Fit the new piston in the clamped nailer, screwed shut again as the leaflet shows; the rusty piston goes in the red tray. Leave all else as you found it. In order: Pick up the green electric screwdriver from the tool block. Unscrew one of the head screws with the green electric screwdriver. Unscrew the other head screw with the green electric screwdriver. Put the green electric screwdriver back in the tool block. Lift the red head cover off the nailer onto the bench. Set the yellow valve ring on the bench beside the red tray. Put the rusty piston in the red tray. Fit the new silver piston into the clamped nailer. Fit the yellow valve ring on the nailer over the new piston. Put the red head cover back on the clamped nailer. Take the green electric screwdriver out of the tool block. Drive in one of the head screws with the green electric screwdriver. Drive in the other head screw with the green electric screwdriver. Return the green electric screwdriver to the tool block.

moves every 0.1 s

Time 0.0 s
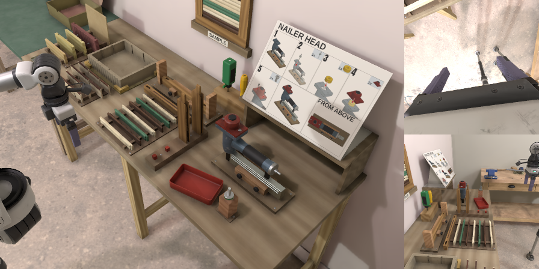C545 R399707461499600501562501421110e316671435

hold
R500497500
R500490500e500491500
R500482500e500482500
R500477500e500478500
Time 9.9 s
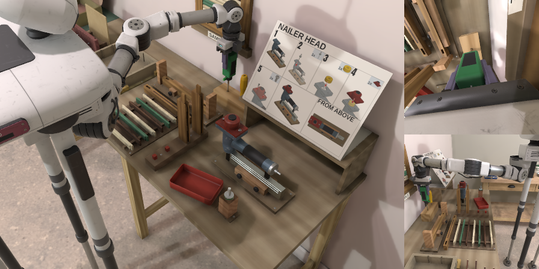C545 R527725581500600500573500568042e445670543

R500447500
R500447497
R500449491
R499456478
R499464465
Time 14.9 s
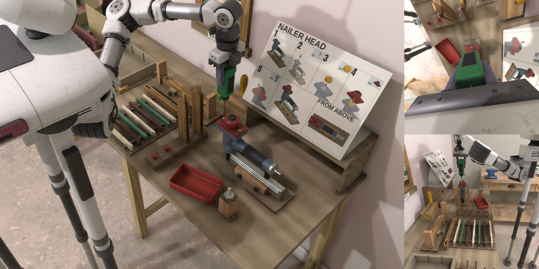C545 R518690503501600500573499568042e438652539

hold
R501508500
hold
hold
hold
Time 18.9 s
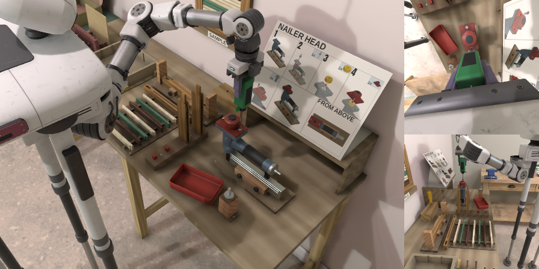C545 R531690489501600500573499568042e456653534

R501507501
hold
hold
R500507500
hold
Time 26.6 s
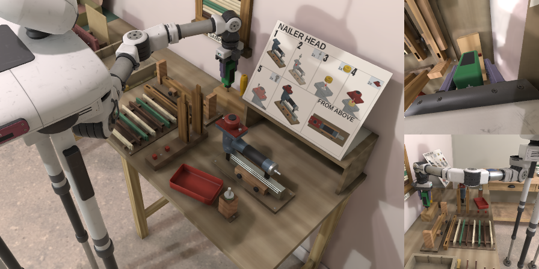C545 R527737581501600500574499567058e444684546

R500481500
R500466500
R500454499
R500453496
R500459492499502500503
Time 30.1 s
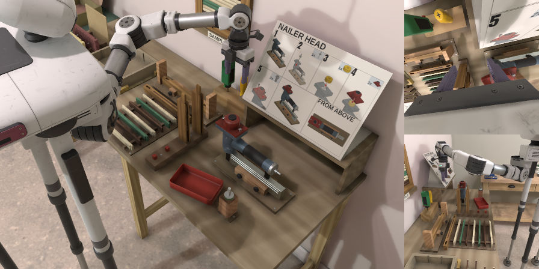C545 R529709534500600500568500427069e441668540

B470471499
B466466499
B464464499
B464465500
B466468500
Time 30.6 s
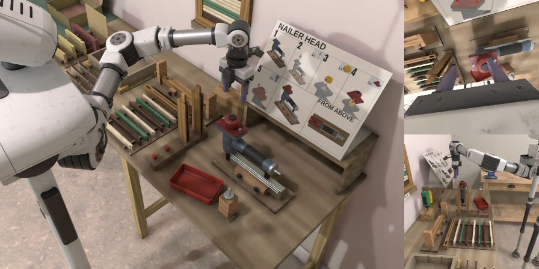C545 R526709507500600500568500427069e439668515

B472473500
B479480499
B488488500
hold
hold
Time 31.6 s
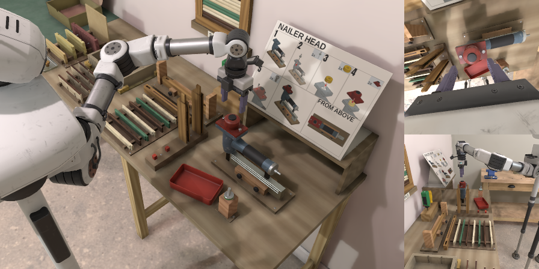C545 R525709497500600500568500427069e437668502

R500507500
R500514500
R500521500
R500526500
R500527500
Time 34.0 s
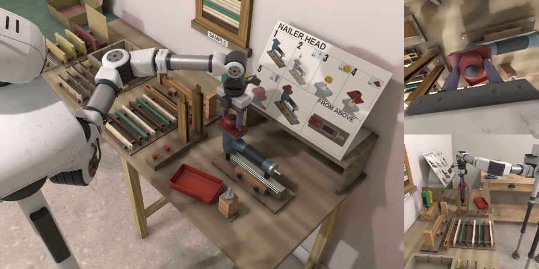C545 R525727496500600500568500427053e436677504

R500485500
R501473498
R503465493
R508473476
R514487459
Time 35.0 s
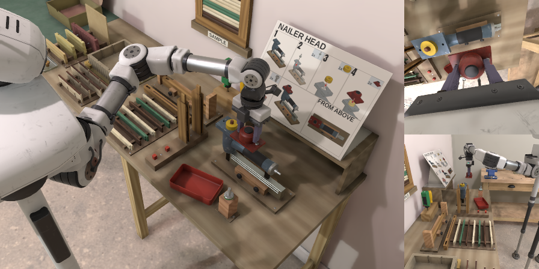C545 R535714467500600500568500427053e453668496

R517501450
R516511453
R514523459
R509537474
R504546487
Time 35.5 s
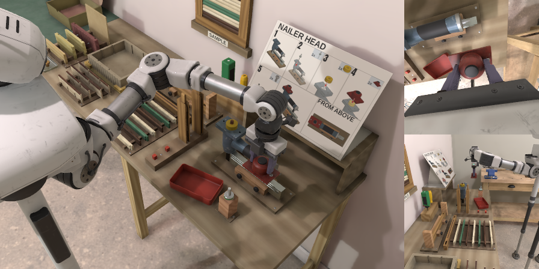C545 R544724442500600500568500427053e468671489

R501552496
R500553499
R500552500
R500552500
R499551500
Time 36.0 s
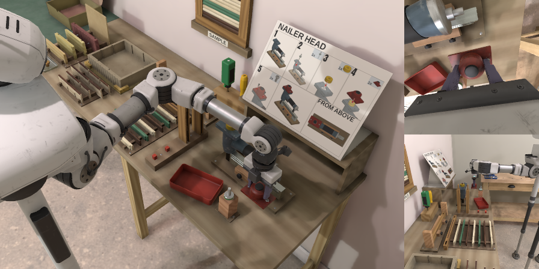C545 R545753441500600500568500427053e470685490

R499548500
R500537500
R500526501
R500516501
R499510500
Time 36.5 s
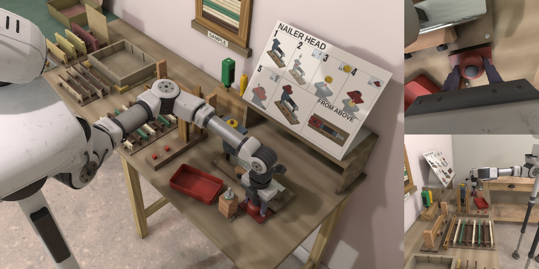C545 R545772441500600500568500427053e471695489

R500504499
R500501500
R500500500
hold
R500501500500500500515
hold
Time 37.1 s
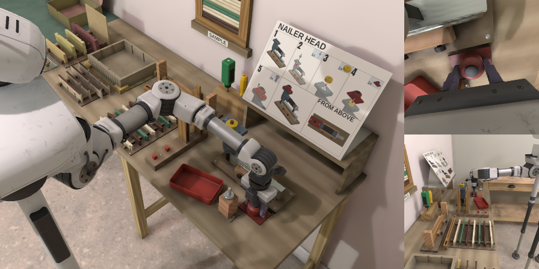C545 R545773441500600500568500427054e471695489

hold
hold
R500499500
R500492500
R500483500
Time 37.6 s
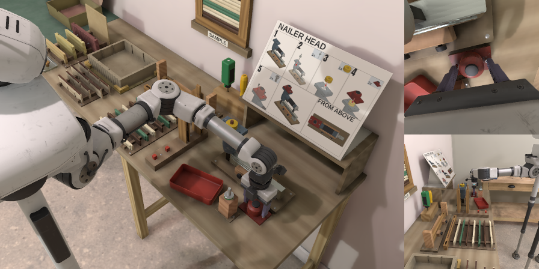C545 R545772441500600500568500427068e471695489

R500469500
R500458500
R500452500
R500450500
R500449500
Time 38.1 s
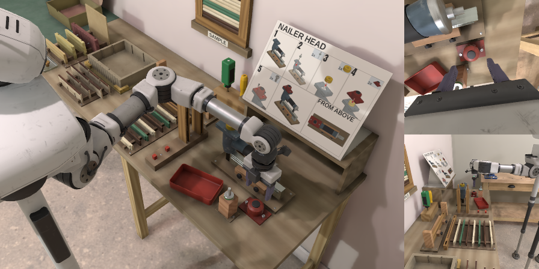C545 R545750441501600500568499427068e469683490

R500449501
R499450504
R497453509500500501497
R493462522
R488474535
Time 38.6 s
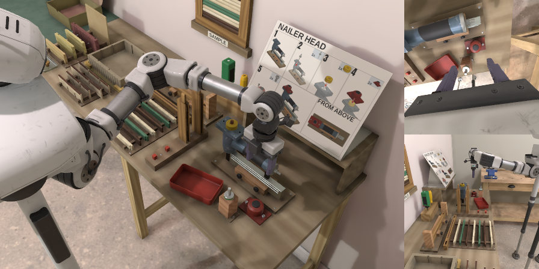C545 R542723448500600500568500427065e465670490

R485487544
R484496547500500500497
R484501548
R484502548
R484501548
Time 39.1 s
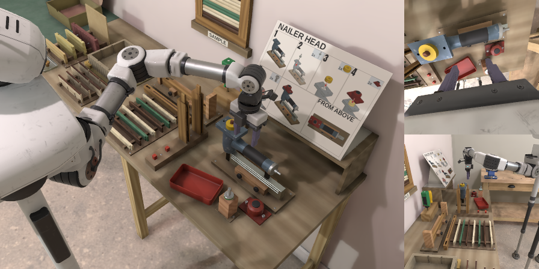C545 R534721471500600500568500427062e449670499

R483501548500500500496
R484501547
R485501544
R489501533
R493500521
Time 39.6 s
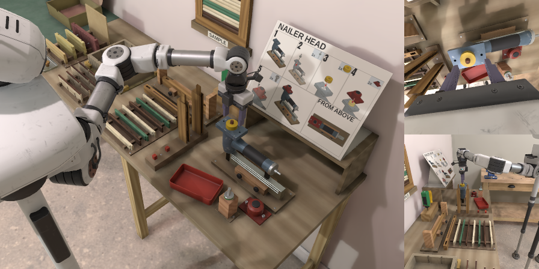C545 R525722495500600499568499427058e437672503

R497500510
hold
hold
hold
R500505499
R500511499
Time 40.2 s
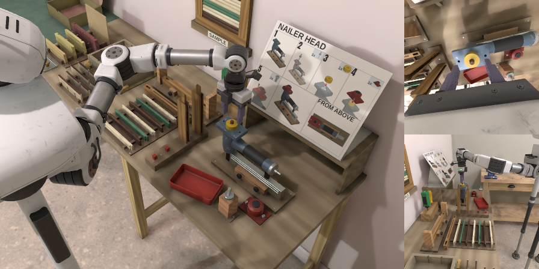C545 R525722496500600500568500427058e436673503

R500516500
R500518501
R500515500
R500512499
R500507500
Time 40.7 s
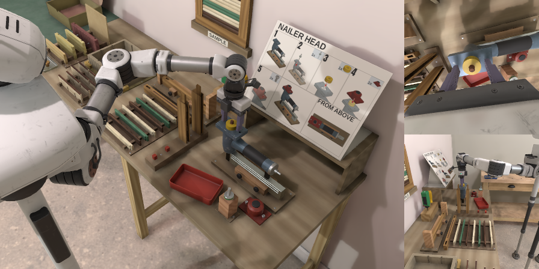C545 R525730496500600499568500427058e436677504

hold
hold
R500499500500500500460
R500499500500500500460
R500500500501500500460
hold
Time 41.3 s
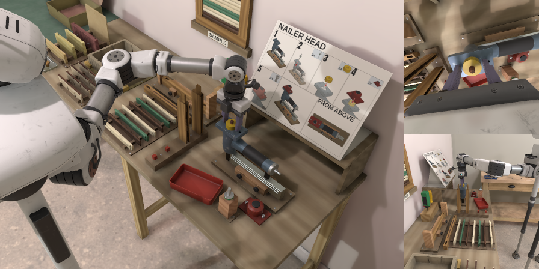C545 R525731496500600500568500427042e435677504

R500500500500500500460
R500500500499500500490
R500500500500500500490
R500500500500500500490
hold
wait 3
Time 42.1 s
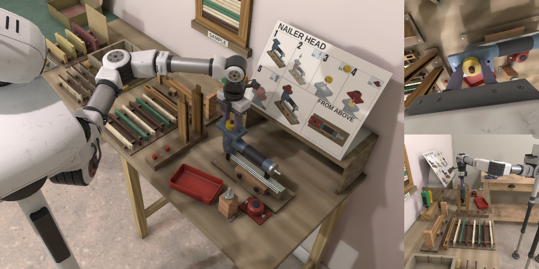C545 R525731496500600500568500427039e435677504

R500494500
R500486500
R498475499
R492469497
R475477491
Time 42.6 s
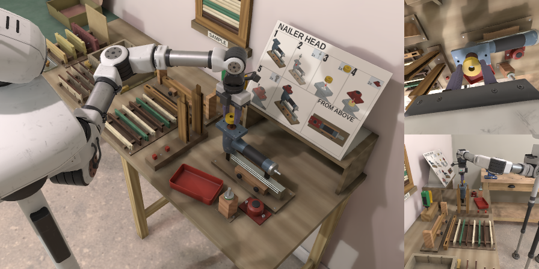C545 R523721496500600500568500427039e434672503

R460492485
R457510485
R462525487
R474540490e475524505
R486548495e487527504
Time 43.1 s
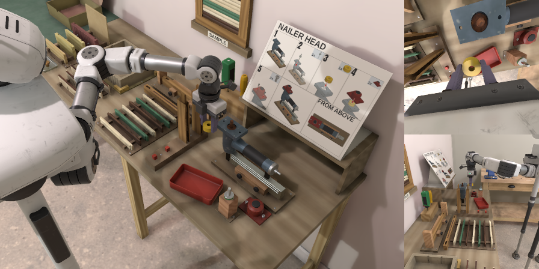C545 R504729489500600500568500427039e416676506

R495552498
R499553499
R500552499
R500552500
R500551500
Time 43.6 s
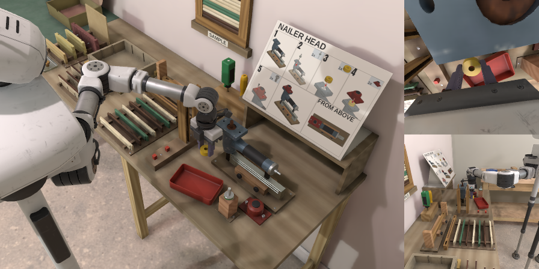C545 R503758488500600500568500427039e416690507

R500548500
R499537500
R499525500
R500516500e500511499
R500511500e500509499
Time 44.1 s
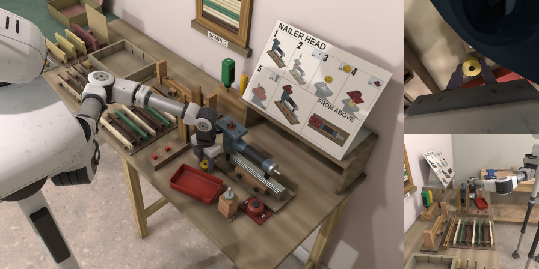C545 R503776488500600500568500427039e417699506

hold
R500501500
hold
hold
R500500500500500500517
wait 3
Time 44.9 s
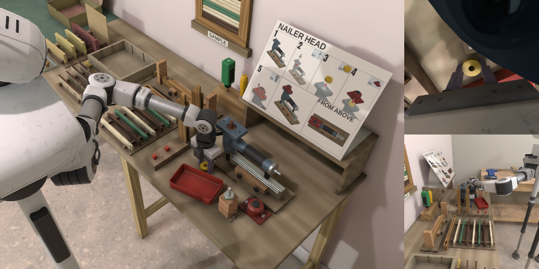C545 R503777488500600500568500427039e417700506

hold
hold
R500496500
R500488500
R500475500
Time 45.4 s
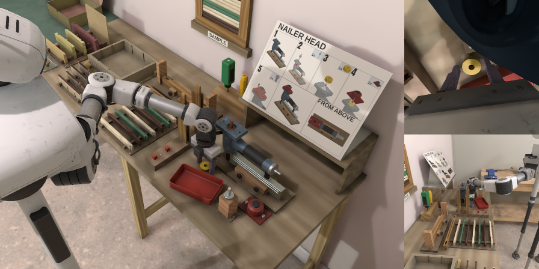C545 R503775488500600500568500427056e417699506

R500461500
R500455500
R500457500500499500500
R500464500501495500497
R501473501502489499500e497489500
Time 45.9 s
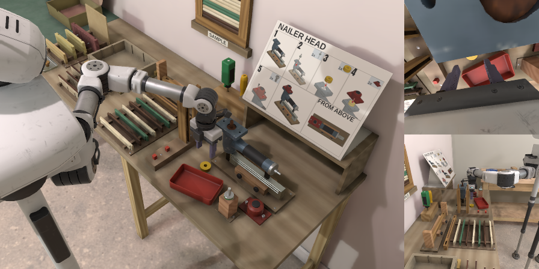C545 R503754488500600501570500429056e415687507

R501478501503484499500
R501479501503482499496
R500479501503482499495
R500479501503482498500
R500479501504482499500
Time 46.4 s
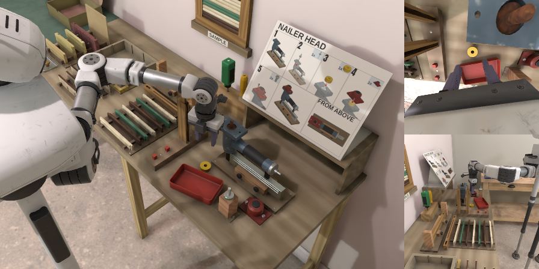C545 R503742489502600507589501455048e415681506

R500478501504482499500
R500478501503482499495
R500479501503483499500
R502481502503483499500
R504483502503482499500
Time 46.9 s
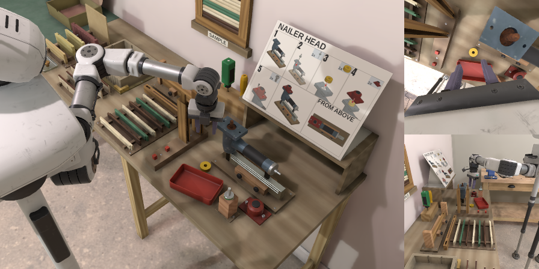C545 R503731489501599513599502484043e416672505

R507485502504482499496
R509487503505483500500
R511491503505483501500
R514493504506483502500
R517495504506483503497
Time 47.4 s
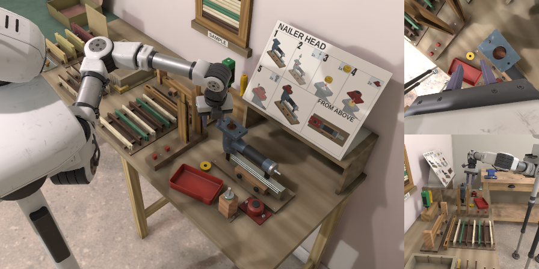C545 R508724491495598521598501518039e426665503

R519497504506483503500
R520499504506484502500
R520499504507484502500
R520498504507483503497
R520498504506483503500
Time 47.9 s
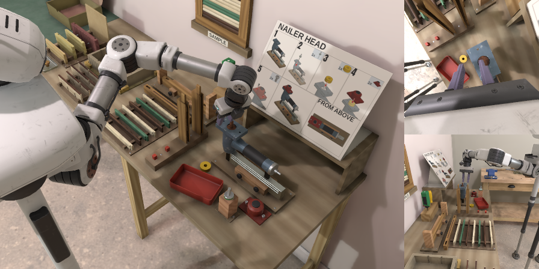C545 R518723493482594529588502548033e444662498

R518499504505484502500
R516499503505486502500
R511499502504491501500
R505500501
hold
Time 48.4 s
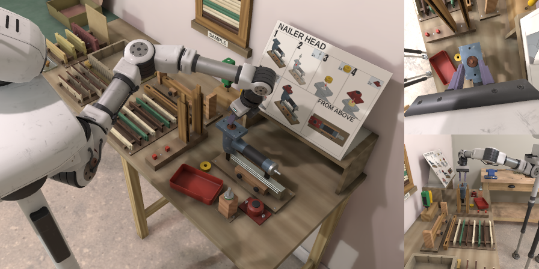C545 R527722495471591531573500568033e455662494

R500500500500500500500
hold
hold
R499504501
R497508502
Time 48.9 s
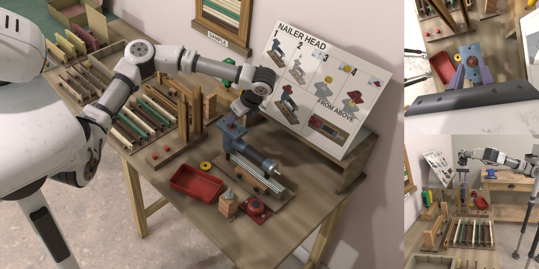C545 R526723495471591531573500568033e455662494

R496512504
R496514504
R496512504
R497509503
R499505502
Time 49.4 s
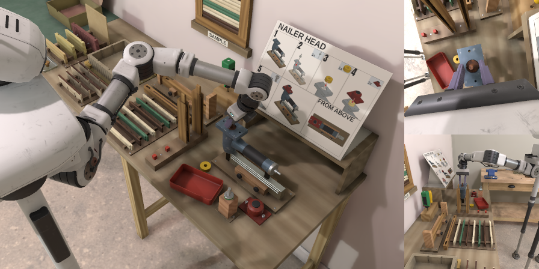C545 R524729497471591531573500568033e454665495

hold
R500500500
R500500500500500500467
hold
hold
hold
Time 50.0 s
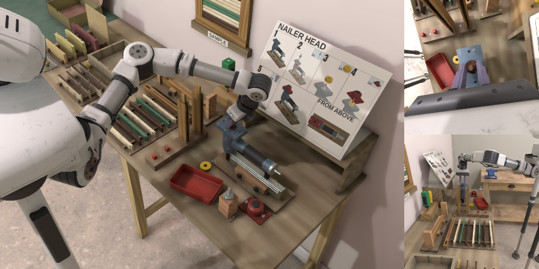C545 R524729497471591531573500568016e454665495

hold
hold
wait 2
R500494500
R500487500
R500482500
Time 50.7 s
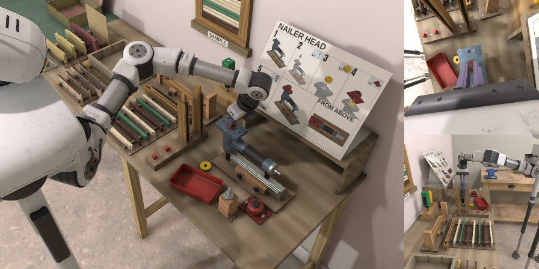C545 R524727497471591531573500568010e453664495

R500478500
R500475500
R500471500
R500462500
R500455499
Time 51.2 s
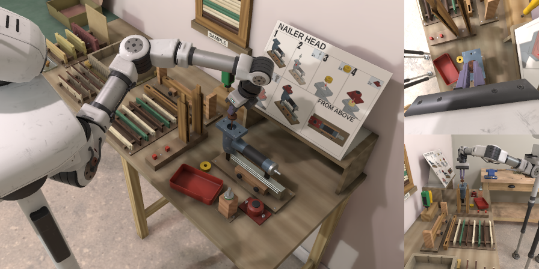C545 R524713497471591531573500568010e452657493

R497459497499500499500
R493471494497500497500
R486490490492500493500
R480502486488500490500
R477506484487500488500e458515519
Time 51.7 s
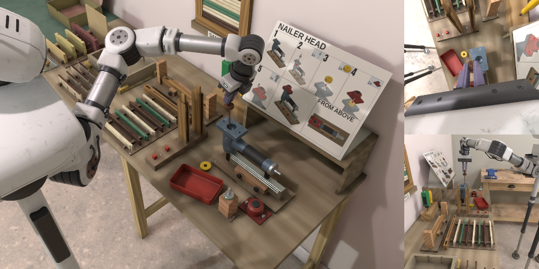C545 R520701493479595524574500568010e442653495

R478506483487500488500e457518517
R479509484486499489500
R480513484486499489500
R480521484488496488500
R479528484490493489500
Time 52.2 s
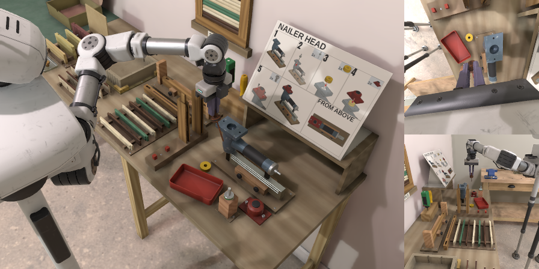C545 R507708484503600498572499570010e419664503

R479535485491492489500
R480539486491492489500
R480541486490491488500
R480541486490491488500
R480541485490491488500
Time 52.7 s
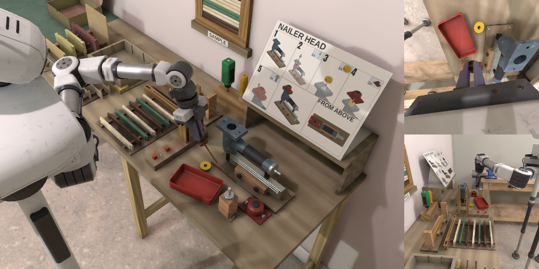C545 R496729476526595484559498581010e394686503

R481540486491491489500
R484540488492493490500
R488539491494495492500
R493531495496497496500
R497521498
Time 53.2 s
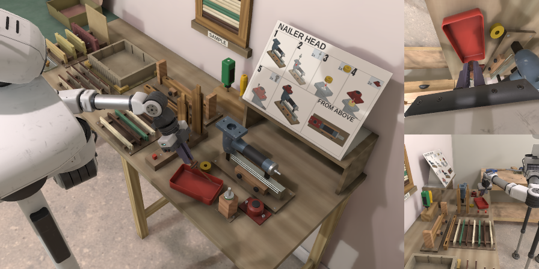C545 R489749470544587476549500587010e374708494

R500511500
hold
hold
hold
hold
R499506500500500500508
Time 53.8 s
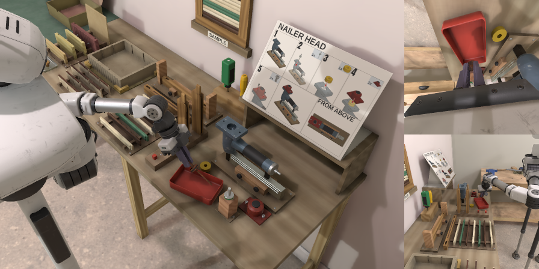C545 R489752470544587476549500587010e374709494

R499514500
R499521499
R499524499
R497522501500500500508e496514493
R495518503
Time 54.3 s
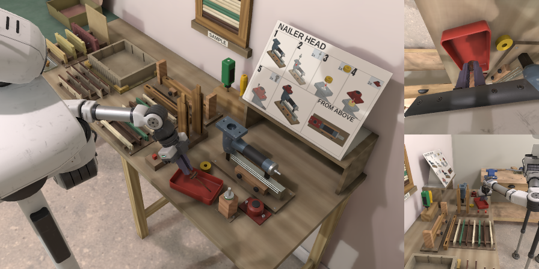C545 R488763470544587475549500587011e373714491

R494516503
R494517503501500500508
R495516503
R495515503
R496513502
